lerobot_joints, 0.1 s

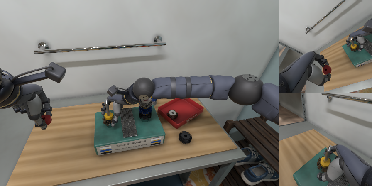R joints 89 -10 -94 61 -112 47 -108, 583 261 125, -13 42 -90, 96 29 0, 65, tips 15 7 124, 24 87 125, 7 86 125, -10 40 66, -21 39 59. L joints 118 86 -90 112 84 -83 29, 467 430 284, 0 0 -100, -100 -6 0, 25, tips 15 -26 124, 24 -66 125, 6 -66 125, -10 -43 56, -22 -42 51. Torso joints 622. Base. Camera 131 268 576, 77 -23 -60, -29 -96 0
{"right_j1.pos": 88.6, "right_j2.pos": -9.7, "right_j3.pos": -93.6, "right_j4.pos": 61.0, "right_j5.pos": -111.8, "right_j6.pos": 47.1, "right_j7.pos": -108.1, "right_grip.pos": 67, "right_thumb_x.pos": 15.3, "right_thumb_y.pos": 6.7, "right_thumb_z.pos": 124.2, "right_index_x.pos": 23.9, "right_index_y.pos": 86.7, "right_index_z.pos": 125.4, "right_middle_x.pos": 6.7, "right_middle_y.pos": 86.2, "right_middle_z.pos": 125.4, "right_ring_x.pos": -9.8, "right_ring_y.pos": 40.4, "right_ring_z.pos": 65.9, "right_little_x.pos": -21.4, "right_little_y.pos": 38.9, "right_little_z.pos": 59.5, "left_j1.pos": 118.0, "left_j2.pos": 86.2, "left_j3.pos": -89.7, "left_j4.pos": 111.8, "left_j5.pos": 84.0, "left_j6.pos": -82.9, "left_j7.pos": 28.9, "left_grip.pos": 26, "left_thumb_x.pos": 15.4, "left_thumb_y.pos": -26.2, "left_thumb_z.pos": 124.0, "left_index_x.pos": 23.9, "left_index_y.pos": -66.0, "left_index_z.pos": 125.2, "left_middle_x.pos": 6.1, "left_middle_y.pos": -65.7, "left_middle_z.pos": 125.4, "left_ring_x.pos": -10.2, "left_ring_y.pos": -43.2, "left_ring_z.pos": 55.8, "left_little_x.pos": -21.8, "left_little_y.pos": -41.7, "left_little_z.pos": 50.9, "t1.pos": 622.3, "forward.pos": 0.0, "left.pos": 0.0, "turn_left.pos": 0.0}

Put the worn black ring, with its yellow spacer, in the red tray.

{"right_j1.pos": 88.6, "right_j2.pos": -9.7, "right_j3.pos": -93.6, "right_j4.pos": 61.0, "right_j5.pos": -111.8, "right_j6.pos": 47.1, "right_j7.pos": -108.1, "right_grip.pos": 57, "right_thumb_x.pos": 15.3, "right_thumb_y.pos": 15.7, "right_thumb_z.pos": 124.2, "right_index_x.pos": 23.9, "right_index_y.pos": 78.7, "right_index_z.pos": 125.4, "right_middle_x.pos": 6.7, "right_middle_y.pos": 77.2, "right_middle_z.pos": 125.4, "right_ring_x.pos": -9.8, "right_ring_y.pos": 40.5, "right_ring_z.pos": 65.2, "right_little_x.pos": -20.6, "right_little_y.pos": 38.8, "right_little_z.pos": 59.3, "left_j1.pos": 118.0, "left_j2.pos": 86.2, "left_j3.pos": -89.7, "left_j4.pos": 111.8, "left_j5.pos": 84.0, "left_j6.pos": -82.9, "left_j7.pos": 28.9, "left_grip.pos": 10, "left_thumb_x.pos": 16.2, "left_thumb_y.pos": -39.4, "left_thumb_z.pos": 120.9, "left_index_x.pos": 22.7, "left_index_y.pos": -59.0, "left_index_z.pos": 124.1, "left_middle_x.pos": 5.9, "left_middle_y.pos": -58.9, "left_middle_z.pos": 123.0, "left_ring_x.pos": -10.6, "left_ring_y.pos": -42.8, "left_ring_z.pos": 55.3, "left_little_x.pos": -21.4, "left_little_y.pos": -41.6, "left_little_z.pos": 50.8, "t1.pos": 622.3, "forward.pos": 0.0, "left.pos": 0.0, "turn_left.pos": 0.0}
